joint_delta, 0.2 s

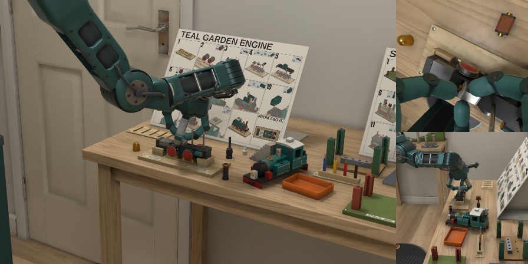R joints 13 28 68 61 -108 87, 511 45 859, -4 35 -94, 7 -93 -35, 18, tips 0 -15 134, 16 9 137, -16 9 137. Torso joints 708. Base. Camera -600 -1058 1433, 69 64 -33, 69 -73 2

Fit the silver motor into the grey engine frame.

R495499503489502503485t500499501i493495496m507496496 B500500500
